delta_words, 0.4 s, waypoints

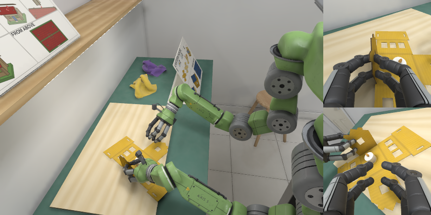R -83 729 698, -59 58 -56, -40 39 83, 15, tips 18 -15 145, 18 16 145, -18 15 146, -18 -15 145. L -162 744 546, -62 55 56, 68 4 73, 0, tips 19 -2 143, 18 -14 144, -18 -10 144, -18 1 143. Base. Camera 816, -3 62 78, 100 5 0

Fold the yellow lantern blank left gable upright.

R right 19 up 1 away 31 tipnear 7 cw 8 tipright 9 open 3t500498502i500501502m500502501r500498502 L right 10 down 3 away 11 tipnear 10 tipleft 10t500484490i500526486m500527484r500475483 B500500500
